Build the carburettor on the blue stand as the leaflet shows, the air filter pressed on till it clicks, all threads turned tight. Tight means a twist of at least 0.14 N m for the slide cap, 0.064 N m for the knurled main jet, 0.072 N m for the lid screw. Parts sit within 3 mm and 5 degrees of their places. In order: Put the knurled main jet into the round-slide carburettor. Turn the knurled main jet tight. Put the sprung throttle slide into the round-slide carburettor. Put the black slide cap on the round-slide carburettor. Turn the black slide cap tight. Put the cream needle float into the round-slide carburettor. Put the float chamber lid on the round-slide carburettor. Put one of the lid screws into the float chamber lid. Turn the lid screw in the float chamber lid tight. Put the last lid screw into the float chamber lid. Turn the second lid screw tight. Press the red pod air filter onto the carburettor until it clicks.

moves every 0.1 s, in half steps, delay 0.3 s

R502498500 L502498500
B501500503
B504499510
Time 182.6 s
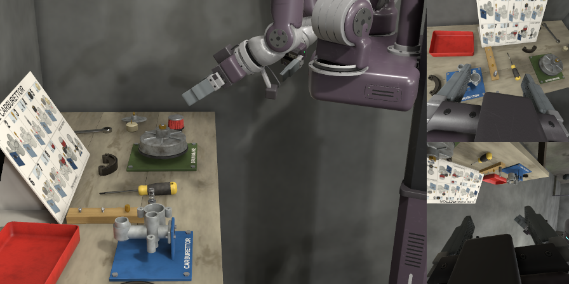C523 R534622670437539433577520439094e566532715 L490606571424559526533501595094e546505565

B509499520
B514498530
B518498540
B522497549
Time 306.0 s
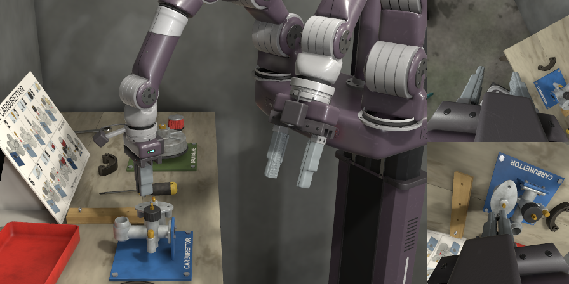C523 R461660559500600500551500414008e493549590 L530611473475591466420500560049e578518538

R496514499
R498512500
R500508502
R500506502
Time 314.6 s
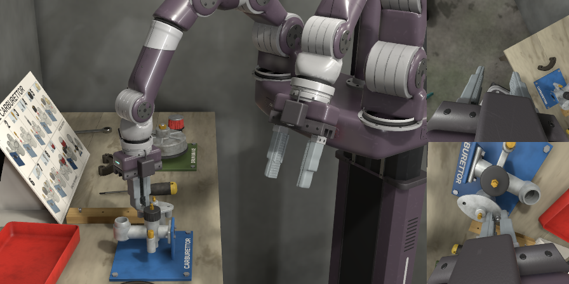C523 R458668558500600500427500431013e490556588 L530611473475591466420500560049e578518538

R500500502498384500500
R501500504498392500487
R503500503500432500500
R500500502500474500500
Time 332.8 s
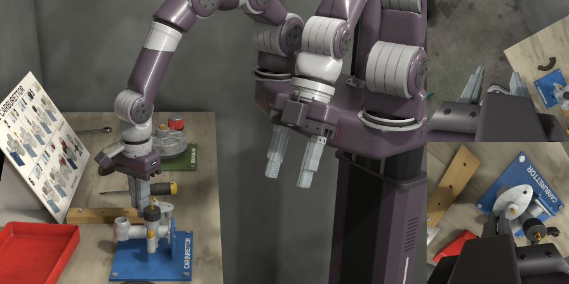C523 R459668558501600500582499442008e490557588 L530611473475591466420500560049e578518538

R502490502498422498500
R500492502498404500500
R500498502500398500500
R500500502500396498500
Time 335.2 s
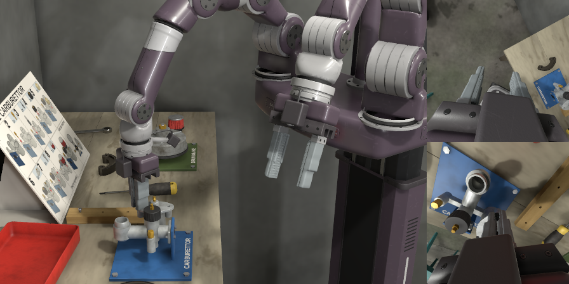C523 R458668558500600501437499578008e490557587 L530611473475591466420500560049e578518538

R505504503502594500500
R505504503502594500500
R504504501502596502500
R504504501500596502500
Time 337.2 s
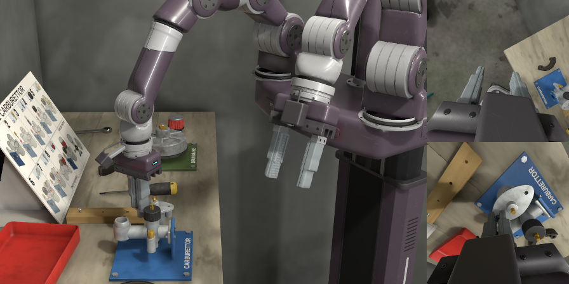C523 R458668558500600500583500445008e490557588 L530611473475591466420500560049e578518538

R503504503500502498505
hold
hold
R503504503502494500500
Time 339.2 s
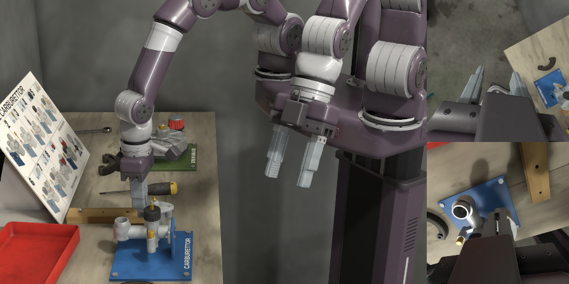C523 R458668558500600501515499599008e490557587 L530611473475591466420500560049e578518538

R502504502500568500500
R502504502500572500500
R502504502500572500500
R502504502500572500500
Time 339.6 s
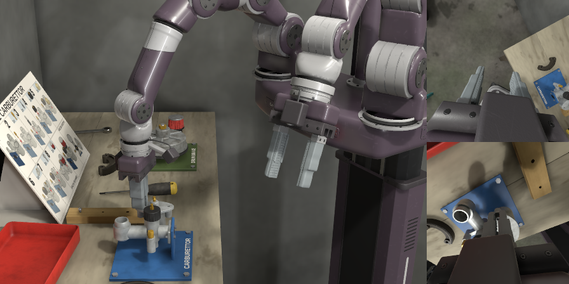C523 R458668558500600501534499594008e490557588 L530611473475591466420500560049e578518538

R502504502500572500500
R500504502500572500500
R500504502502572500500
R500504502502574500500
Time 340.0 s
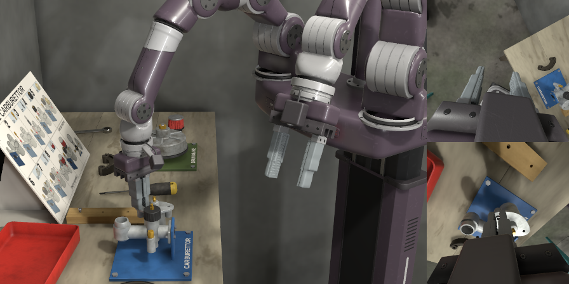C523 R459668558500600501575499566008e490557588 L530611473475591466420500560049e578518538

R501504504500574502500
R501504504500574502500
R501504504500572500500
R501504504500572500500
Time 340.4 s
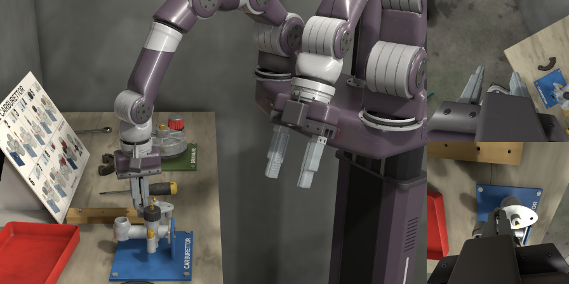C523 R459668558501600501596499528008e490557587 L530611473475591466420500560049e578518538

R501504504502572500500
R501504504502568500500
R503504503500546500500
hold
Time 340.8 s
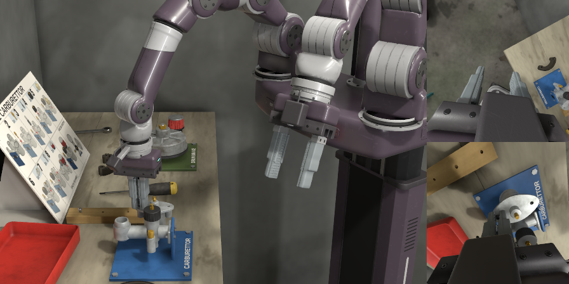C523 R459668558501600500596499472008e490557588 L530611473475591466420500560049e578518538

R503504505
R503504505502502500500
hold
hold
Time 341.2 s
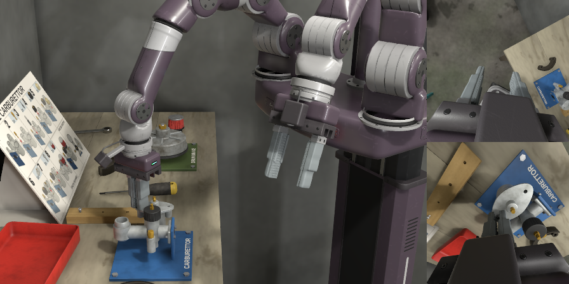C523 R458668558500600499583499443008e490557588 L530611473475591466420500560049e578518538

R503504505500502500510
R503504505500502500505
R501502506502500500500
R495486507502490498500
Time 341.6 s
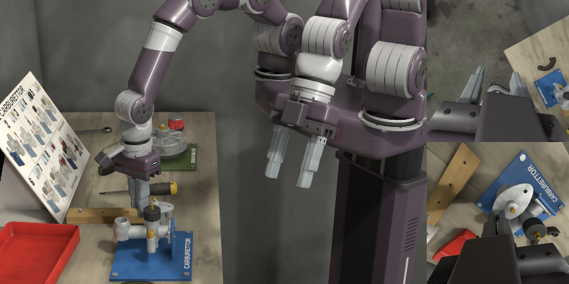C523 R458668558500600500582500443008e490557588 L530611473475591466420500560049e578518538

R485470514500476498500
R462474523498448500500
R444490533498420500504
R435506539500406500500
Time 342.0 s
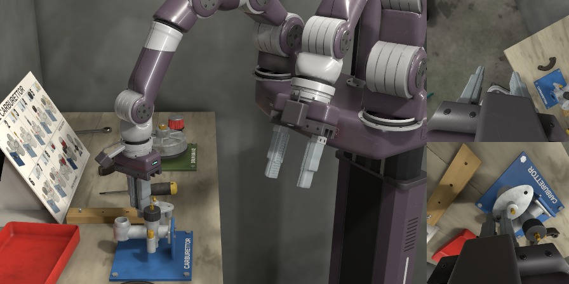C523 R458668558501600500584500446013e490556588 L530611473475591466420500560049e578518538

R433510538500404500504
R435512537500404500500
R437512537498404500500
R437514537498402500500
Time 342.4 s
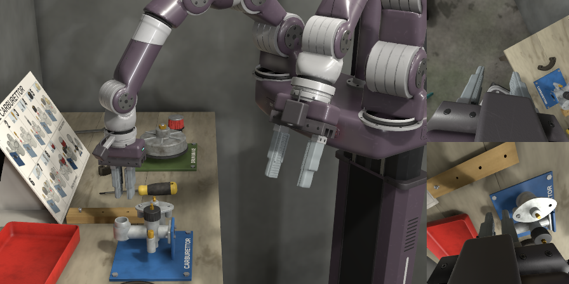C523 R448665564501600500600499493017e485557593 L530611473475591466420500560049e578518538

R438516536498402500503
R440518534500404500500
R441520532500404502500
R442524534498402502500
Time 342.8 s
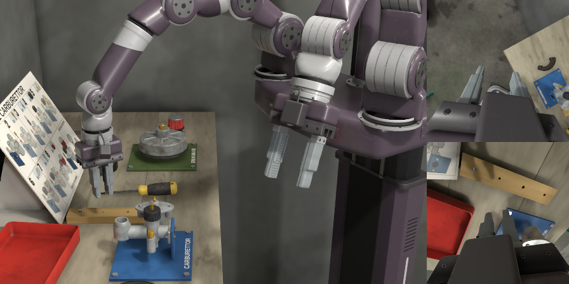C523 R434668572501600500581499559019e477563598 L530611473475591466420500560049e578518538

R446524533498408500500
R457522526500422500500
R468518520500442502503
R484510510498468502500
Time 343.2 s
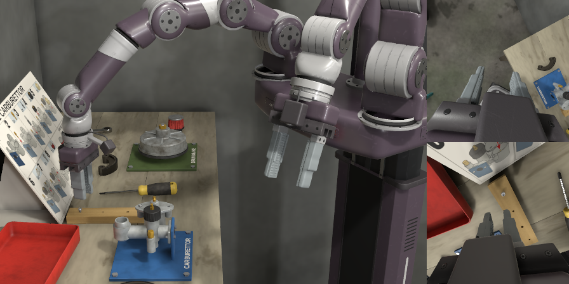C523 R421673579500600500523499597022e471573602 L530611473475591466420500560049e578518538

hold
R502496500
hold
hold
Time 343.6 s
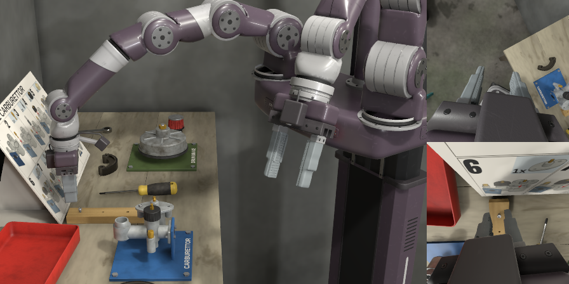C523 R414677583500600500480500598025e468581605 L530611473475591466420500560049e578518538

hold
hold
hold
R502498500
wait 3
R513508503500498500500
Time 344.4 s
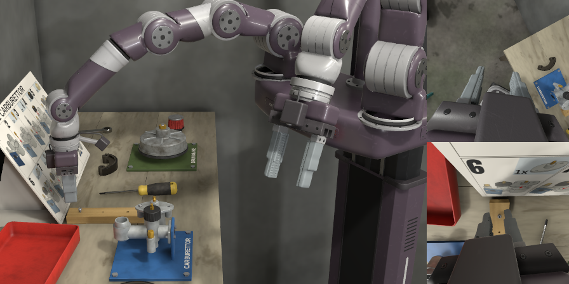C523 R414677583500600500480500598025e468581605 L530611473475591466420500560049e578518538

R524520507
R526530506500498500500
R520532506
R511528504
R505520503
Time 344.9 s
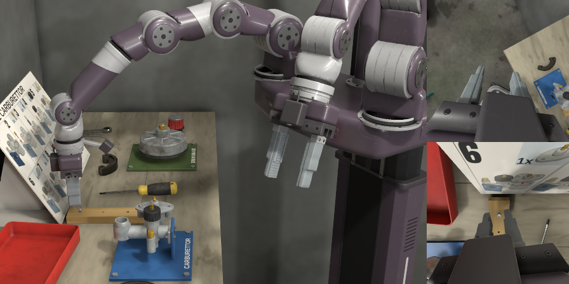C523 R417680584500600500479500598025e468581605 L530611473475591466420500560049e578518538

R500508502
hold
R502498502
R502500502500500500475
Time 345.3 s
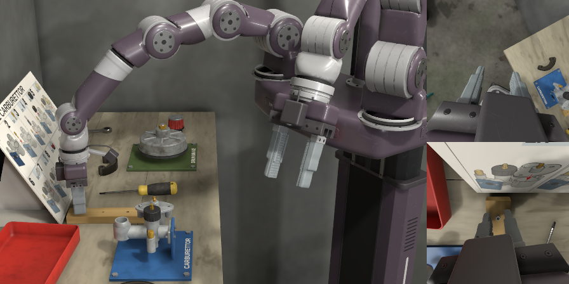C523 R418685584500600500478500598025e468584605 L530611473475591466420500560049e578518538

hold
R502498500
hold
hold
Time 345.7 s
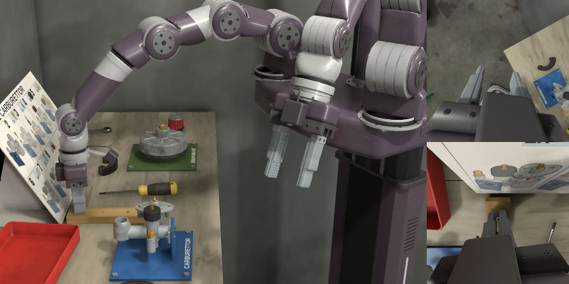C523 R418685584500600500478500598008e468584605 L530611473475591466420500560049e578518538

hold
R504472501500494500500
R506444499500484500500
R515418495500454500500
R529410491500422500500
R534404488500404498500
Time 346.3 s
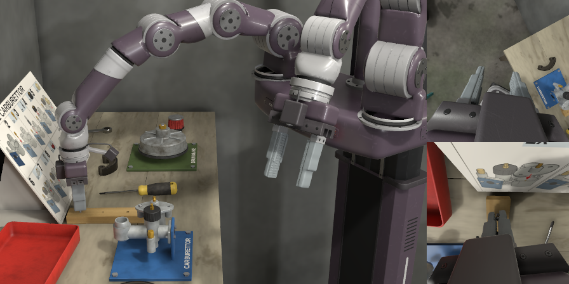C523 R418682584500600500475500597008e468583605 L530611473475591466420500560049e578518538

R536406488500398498500
R540412485500396498500
R546424484500398498500
R551438482502398498500
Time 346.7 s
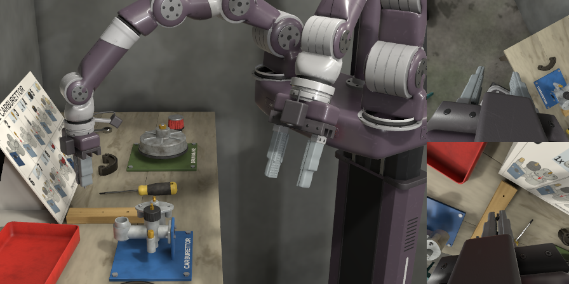C523 R423666582499600500435499576008e473565604 L530611473475591466420500560049e578518538

R559452479500396500500
R570472474500396500500
R577486470500398498500
R581494469500398498500
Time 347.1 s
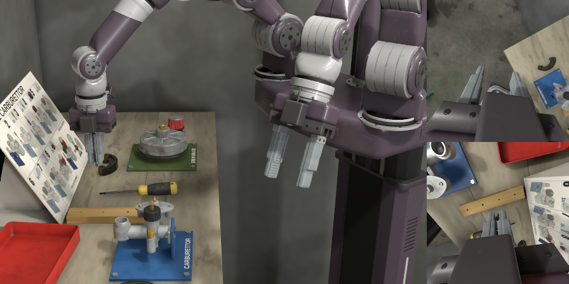C523 R433649578499600500400499502008e481550604 L530611473475591466420500560049e578518538

R581498469500398498500
R581506469500398498500
R578512472500398498500
R572524474500398498500
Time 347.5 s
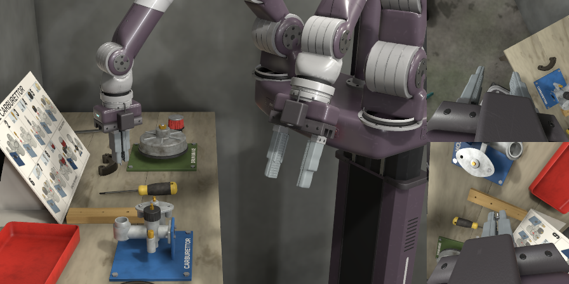C523 R449647571499600500425499434008e490542601 L530611473475591466420500560049e578518538

R566534475498398498500
R565546477498398498500
R559548479498404498500
R547542483498420500500
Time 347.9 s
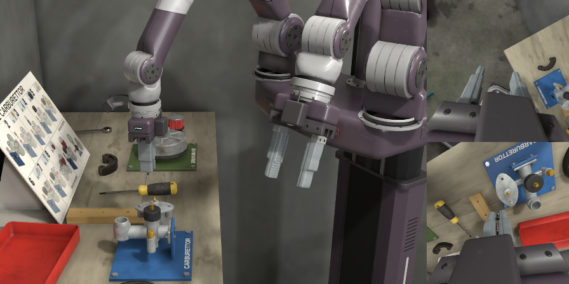C523 R463650566500600500480500402008e497540596 L530611473475591466420500560049e578518538

R534530488498442500500
R518516496500470500500
hold
R500500502500498500500
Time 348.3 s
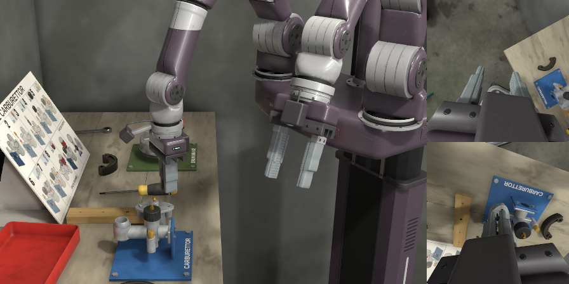C523 R475659561500600500547500412008e501544590 L530611473475591466420500560049e578518538

hold
hold
R493500497
R488504492
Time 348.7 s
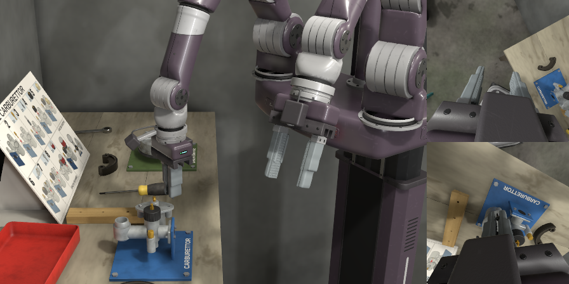C523 R477662560500600500559500419008e501546589 L530611473475591466420500560049e578518538

R488510492
R493512495
R496508499498500500500
R498506500
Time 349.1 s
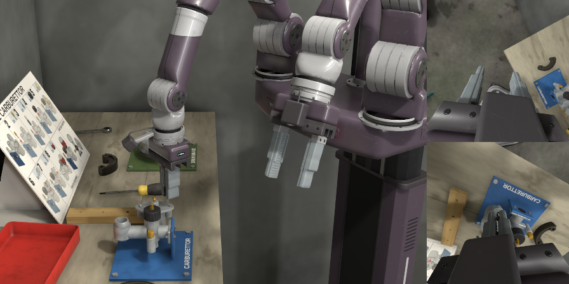C523 R475663559500600500559500419008e500547588 L530611473475591466420500560049e578518538

R500504502
R502504502
R500506502
R500506502
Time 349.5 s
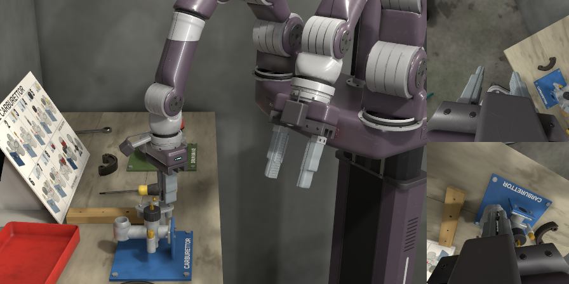C523 R474664558500600500559500419008e499549587 L530611473475591466420500560049e578518538

hold
R502500502
hold
R500500502
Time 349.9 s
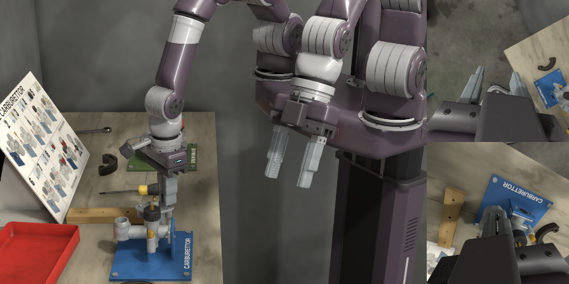C523 R474666558500600500559500419008e499550587 L530611473475591466420500560049e578518538

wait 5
R501498504
hold
hold
hold
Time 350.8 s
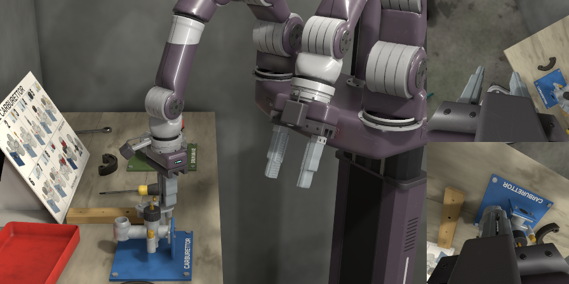C523 R474666558500600500559500419008e499550587 L530611473475591466420500560049e578518538

R500502502
R500506502
R500506502
R500506502
R500506502
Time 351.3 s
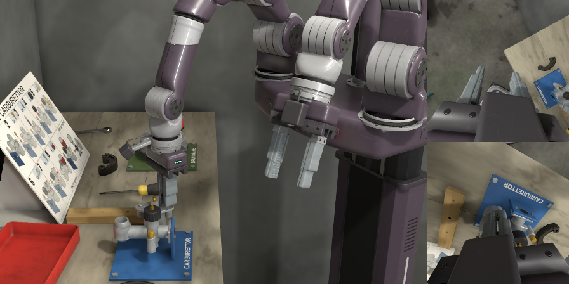C523 R474667558500600500559500419008e499550587 L530611473475591466420500560049e578518538

R500506502
hold
hold
hold
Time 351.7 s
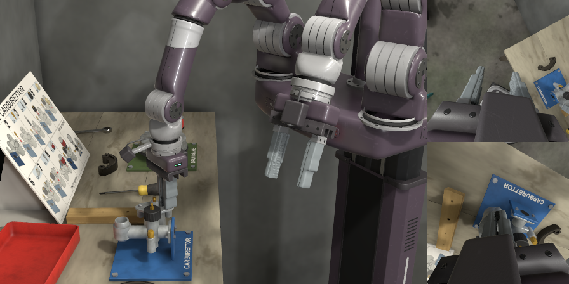C523 R474668558500600500559500419008e498552586 L530611473475591466420500560049e578518538

R500504502500546500500
R500504502500594500500
R500504502500614502500
R500504502500616502500
R500504502500616500500
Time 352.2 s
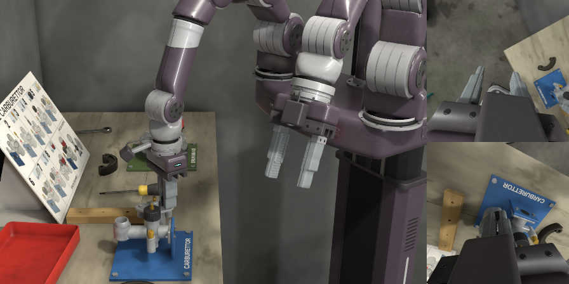C523 R474668558500600500549500413008e498552586 L530611473475591466420500560049e578518538

R500504502500618500500
R500504502500616500500
R500504502500616500500
R500502502502618500500
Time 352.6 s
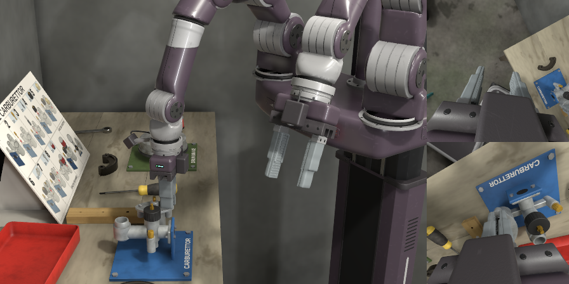C523 R474668558500600499469499405008e498552586 L530611473475591466420500560049e578518538

R500502502502616502500
R500502502500614502500
R500502502500616500500
R500502502500616500500
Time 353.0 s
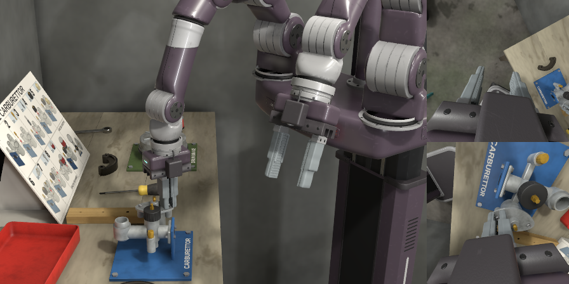C523 R474668558500600500408500460008e498552586 L530611473475591466420500560049e578518538

R500502502500616502500
R500502502500616502500
R500502502500618500500
R500502502500616500500
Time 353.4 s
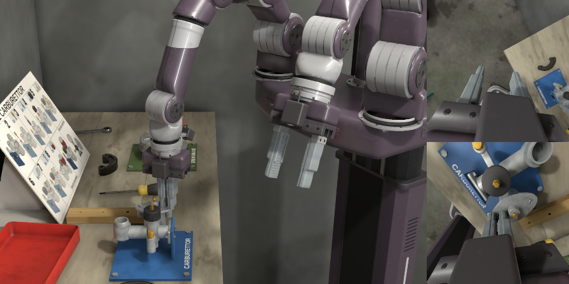C523 R474668558500600501405500531008e498552586 L530611473475591466420500560049e578518538

R500502502500616502500
R500502502500616502500
R500502502500618502500
R500502502500616502500
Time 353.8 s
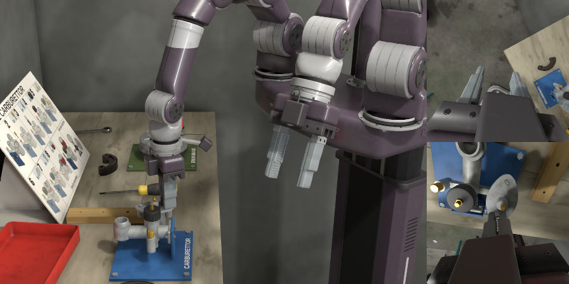C523 R474668558500600501469499595008e498552586 L530611473475591466420500560049e578518538

R500502502500618502500
R500502502500616502500
R500502502500616500500
R500502502500616500500
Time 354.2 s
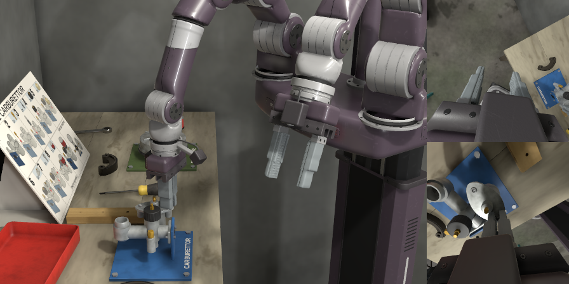C523 R474668558500600501550499587008e498552586 L530611473475591466420500560049e578518538

R500502502500618502500
R500502502500618502500
R500502502500610502500
R500498502500570502500
